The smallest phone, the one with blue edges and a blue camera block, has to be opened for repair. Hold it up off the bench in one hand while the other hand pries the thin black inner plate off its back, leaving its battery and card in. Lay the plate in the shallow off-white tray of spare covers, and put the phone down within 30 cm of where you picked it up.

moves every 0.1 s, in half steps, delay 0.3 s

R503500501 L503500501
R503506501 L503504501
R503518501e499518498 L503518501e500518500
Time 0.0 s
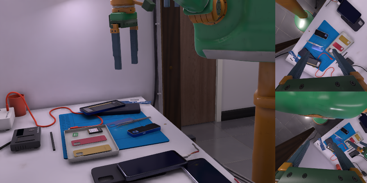C515 R527498513501600501452501412080e558454549 L489538461501600499453500412080e514481417

R504534500e499536498 L503534501e500536500
R504548500e498546501 L503548501e499548498
R503554501e498546505 L502552499e499550498
R503548501e499544503 L503548501e499546498
R503542501e499542498 L503540501e500544500
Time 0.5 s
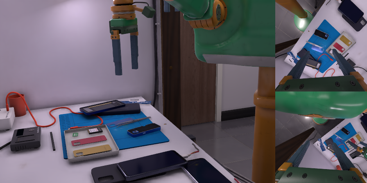C515 R527503513501600501452501412080e558458549 L489543461501600499453500412080e513484417

R504540500e499542498 L503538501e500542500
R504536500e500542496 L503534501e500540500
R503524501e502536493 L503524501e503532501
hold
hold
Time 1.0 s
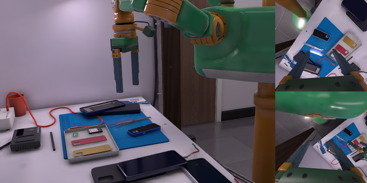C515 R527515513501600501452501412080e558469550 L489555461501600499453500412080e513496417

hold
hold
hold
R499510492495514498482 L503504497500490496482
R495518482488530496500 L503510492501480491500
R493526475483542496500 L505516490499470487500
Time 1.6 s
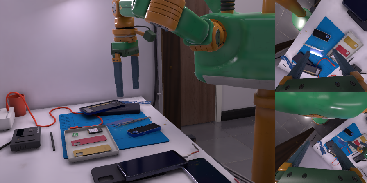C515 R527517513501600501452501412080e558474549 L489557461501600500453500412080e513500417

R491530471483546494500e484514515 L504518488501464485500
R490530469480548493500e479518519 L506518487500462483500
R490528468480550493500e478522521 L506520487500462483500
R490530468481552494500e479526523 L506520487500460483500
R490530469481550494500e485522523 L504518488501460485500
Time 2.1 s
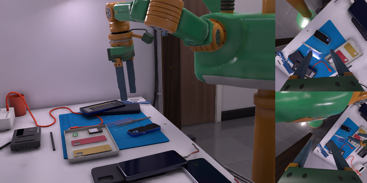C515 R525522508503599490430495428062e556475551 L489560459510600501471504404062e513502417

R489528470478550493500 L504518488501460485500
R489528470478550493500 L504518488500462483500
R486530469480550493500 L504520488500462483500
R486528469481550494500 L504518488500462483500
R487528471481550494500 L505518490500462483500e503506497
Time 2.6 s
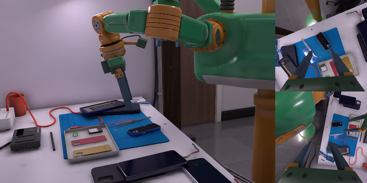C515 R521530499500596472406491468062e552480556 L490565456524597508507506400062e512507416

R486528473481548494500 L503518490501462485500e504494499
R489526476483544494500 L503514490499468487500
R492520479485536495500e510488488 L503510492498474490500
R496512489492522497500e508488488 L503506497
Re504494494 L502502499499496498500
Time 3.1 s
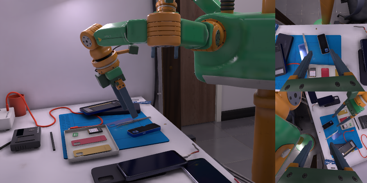C515 R517538491489590458401495513062e552481558 L490571453535592519542503409062e513510415

L503500501500500500500
hold
hold
hold
hold
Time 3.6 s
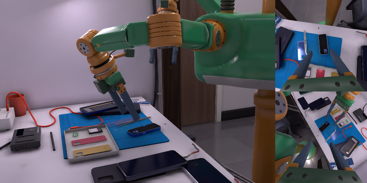C515 R515541488484588455405499531062e554479557 L490572451537590523552500415062e513511415

hold
R505500502 L506498500
hold
R504500500
hold
hold
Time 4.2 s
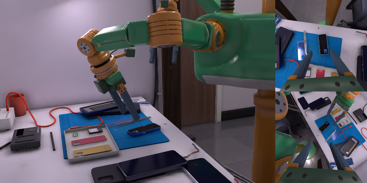C515 R515541489484588455405499531062e554479557 L491572451537590522552500415062e513510414

L509518496500498500500
L515538494500496500500
L515546494
L513546495500498500500
L509536496
L504524499
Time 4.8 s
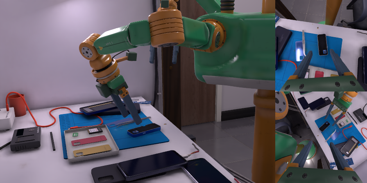C515 R515541489484588455405499531062e554479557 L492576451537590523553500415062e514509414

L502512499
hold
hold
L503498501499498503460
L503498501501498502460
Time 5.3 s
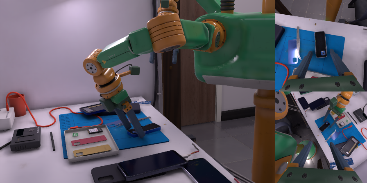C515 R515541488484588455405499531062e554479557 L493584450537590523554500416062e514512414

L503498501500500500460
L503500501500500500490
L503500501500500500490
L503500501500500500490
hold
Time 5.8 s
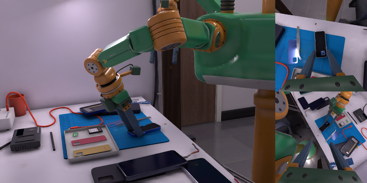C515 R515541489484588455405499531062e554479557 L493584450536590524554500416039e514511414

hold
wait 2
R503504497498506501500 L503482501
R505510492496510500500 L505464502
R508514486493514498500 L511450507500494500500
R509518484492518497500 L518444514499484498500
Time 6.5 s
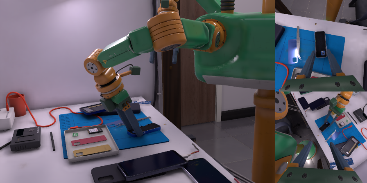C515 R515541489484588455405499531062e554479557 L493584450536590523554500416039e514511414

R508524486495516498500 L530444527501470497500
R504528488496512500500 L538446539500458496500
R501530491 L544448543500452496500
R500530494 L544450541502454495500
R500526496 L538456539502458495500
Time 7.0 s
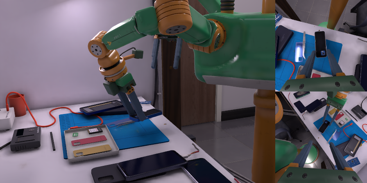C515 R516545485480586453409502542062e555477553 L496572453533590527564500423039e519500414

R501518497 L529464532500466496500e544482498
R502510499500502500500 L518480519501480497500
L509492507
hold
hold
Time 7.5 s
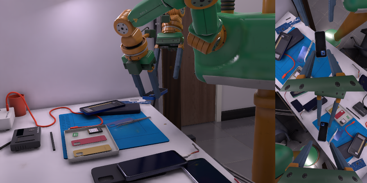C515 R516552483479585453410502544062e554476549 L506560463522590537588498452039e533489415

hold
R495514493
R487530483500502500500
R487532482
R492524486
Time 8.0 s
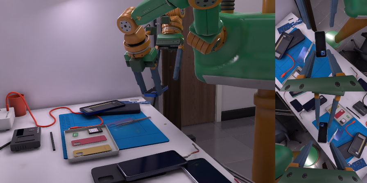C515 R516553483478585453411502545062e554476548 L506559464522590539589497455039e534489415

R498512494
R502504499
hold
R503500501500500500460
R503500501500500500460
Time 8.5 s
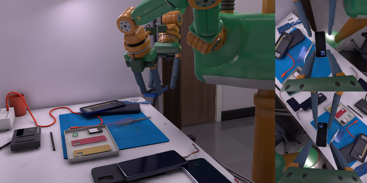C515 R513559479478586453411502546062e550479542 L506559463522590539589497455039e534489415

R503500501500500500460
R503498501500500500490
R503498501500500500490
R503498501500500500490
R503500501
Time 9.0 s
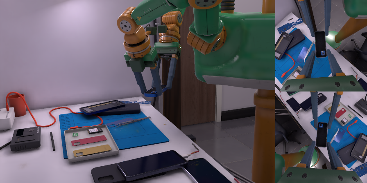C515 R513559479478586453411503546040e550479542 L506559464522590539589497455039e534489415

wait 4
L503500501500500500515
hold
hold
hold
L503494501
L503486501e505504496
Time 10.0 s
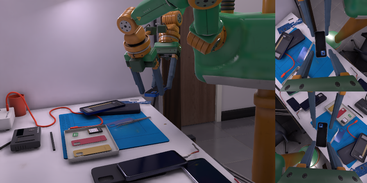C515 R513559479479586453411503546040e550479542 L506559464522589539589497455054e534489415

L504478505504500499492e505514490
L507476512511500496500e502526484
L513478523522498490500e500530483
L522482535530498484500e498532484
L523486538534500483500e494528485
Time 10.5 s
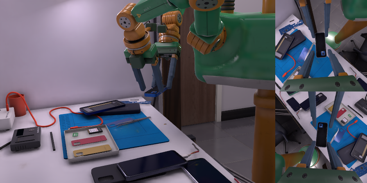C515 R513559479479586453411503546040e550479542 L507556464523589540589497455046e535490414

L522488535532500483500
L515492522524500489500
L509496512
hold
hold
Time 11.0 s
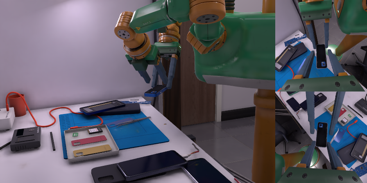C515 R513559479479586453411503546040e550479542 L511552472533571562589497455046e534497410

hold
hold
L505512507
L509522512500502500500
L508524510
L507520506
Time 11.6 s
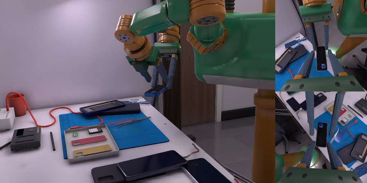C515 R513559479479586453411503546040e550479542 L511552473534570563589498455046e534498410

L503514503
L503508501
hold
hold
L503500501500500500493
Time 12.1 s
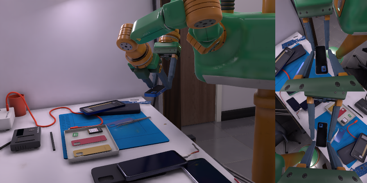C515 R513559479479586453411503546040e550479542 L513558475535569563589497454046e532499410

hold
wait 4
L503502501
hold
hold
hold
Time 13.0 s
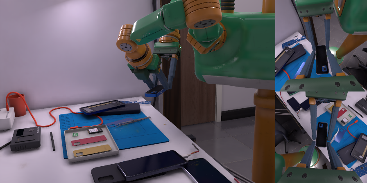C515 R513559479479586453411503546040e549479542 L512558475534569563589497454040e532499410

L504500500500500500490
L506500500500500500490
L504500500501500502490
L504500500501500504500
L504500500503500507500
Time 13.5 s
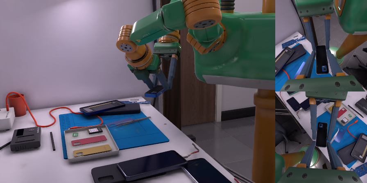C515 R513559479479586453411503546040e549479542 L512558475535569563589497454039e531500409

R501498502498502501500 L504498500504500509500
L504498500504500511500
L504498500506502511500
hold
hold
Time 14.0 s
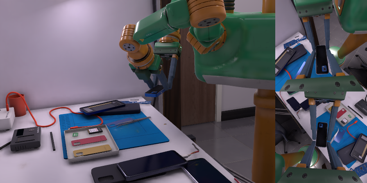C515 R513559479478586453411501545040e550478542 L512558475531570565589502455039e534499409

L503500501500500500497
hold
hold
hold
hold
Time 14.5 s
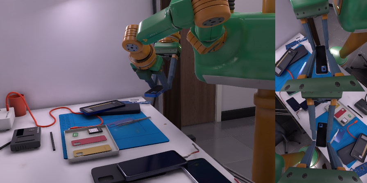C515 R513559479478586453411502546040e550479542 L513558475529569566589506455036e536499409

L503498501501500502507
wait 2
L503500501500500500510
L503500501500500500503
L503500501499500496500
L503502501493500488500
L501502502492500486500
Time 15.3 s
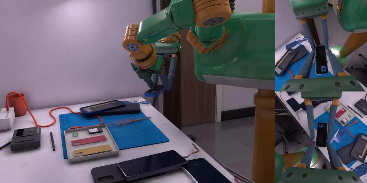C515 R513559479478586453411502546040e550479542 L513558475529569566589506455046e536499409

L501502502495500491500
hold
L503502501
hold
hold
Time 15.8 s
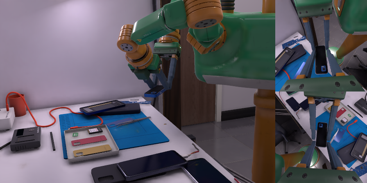C515 R513559480478586454411502546040e550479542 L513558475535569563589498454039e532499409

L501502502500500500493
L503502501
hold
hold
hold
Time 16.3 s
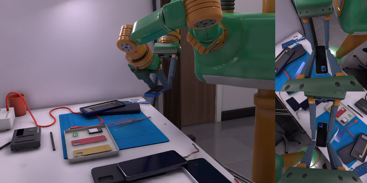C515 R513559479478586454411503546040e550479542 L513558475535569563589497454036e532499409

L503502501499500503506
L503502501500500506500
L503502501503500507500
L504500500503500507500
L504500500504500509500
L504500500504500509500
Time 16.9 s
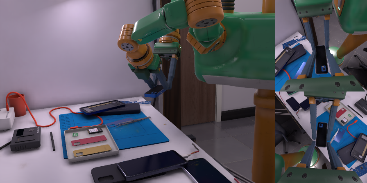C515 R513559479478586454411502546040e550479542 L513558475533569564589500455036e533499409

hold
L503500501501500504500
hold
hold
L504498500501502502500
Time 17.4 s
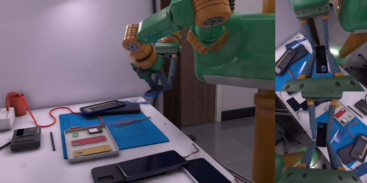C515 R513559479478586453411502546040e550478542 L513558474529570566589505455036e536498409

L504498500502500506500
L504498500505500507500
L503498501505500507500
L503498501503500507500
L503498501503500507500
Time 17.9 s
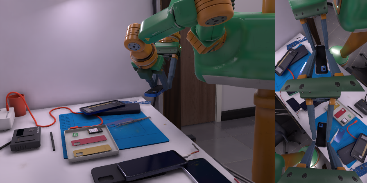C515 R513559479478586453411502546040e550479542 L513558474528569566589508455035e537498409

hold
hold
hold
L501500502500500500510
L501500502500500500508
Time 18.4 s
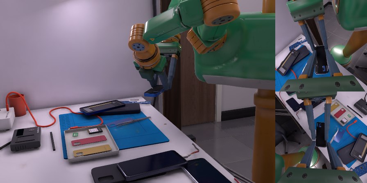C515 R513559480478586453411502546040e550479542 L513557474524569569588514455032e540498409

hold
hold
L503500501495500493500
L501500502490500480500
L501502502488500475500
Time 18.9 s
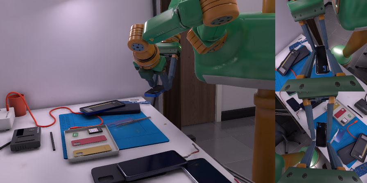C515 R513559479478586453411502546040e550479542 L513557474524569568588514455040e540498409

L501502502491500482500
L503502501
hold
L503500501500500500500
hold
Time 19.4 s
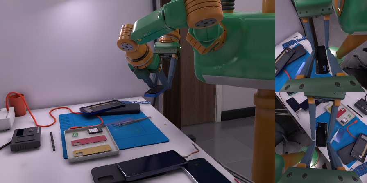C515 R513559480478586453411502546040e550479542 L513558475535569563589497454040e532499409

hold
L503502501500500500492
hold
hold
L504500500
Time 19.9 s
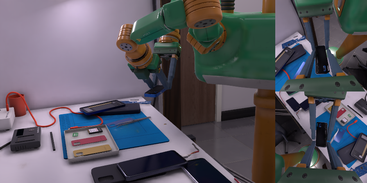C515 R513559479478586453411502546040e550479542 L513558475535569563589497454040e532499410

hold
hold
L503502501499500503496
L503500501501500504500
L503500501502500506500
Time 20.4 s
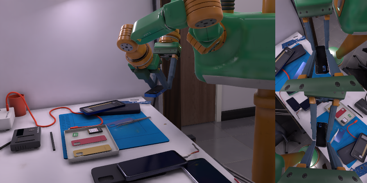C515 R513559479478586453411502546040e550479542 L513558474535569563589497454034e532499410

L503500501503500507500
L503498501503500507500
L503498501504500509500
L503500501503500507500
L503500501
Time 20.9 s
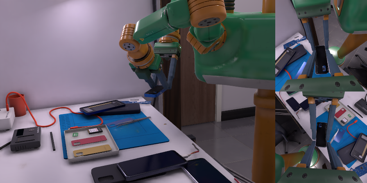C515 R513559479478586453411502546040e550479542 L513557474532569565589502454034e534499409

hold
hold
L503500501502500506500
L503498501506500511500
L504496500507500512500
L504496500504500509500e521508494
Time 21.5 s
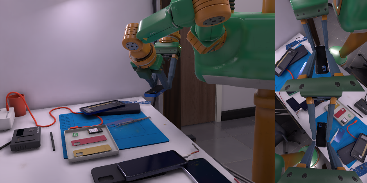C515 R513559479478586453411502546040e550479542 L513557474529569566589506454034e536498409

L504496500502500506500e513510495
L503494501e507510495
L503494501499500498500
L503494501499500496500
L504496500
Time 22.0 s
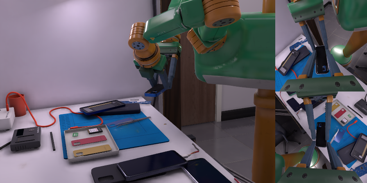C515 R513559479478585453411502546040e550479542 L513556474523569569588515455034e541499408

hold
hold
L503500501499500498508
hold
hold
